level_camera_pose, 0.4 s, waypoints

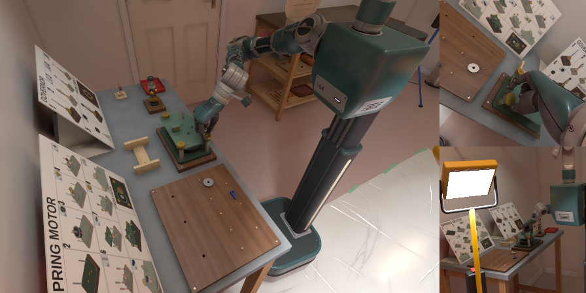R -8 576 650, 0 100 1, -86 1 -52, 2, tips 1 34 124, 31 58 125, 7 45 70, -10 43 61, -22 41 55. Base. Camera 671, 5 70 72, 100 -7 0
R498644412500600501414501448002t500500500i500500500m500500500r500500500l500500500 B500500500

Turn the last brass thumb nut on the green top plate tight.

R498644412500600501414501448001t514508498i493490497l501500499
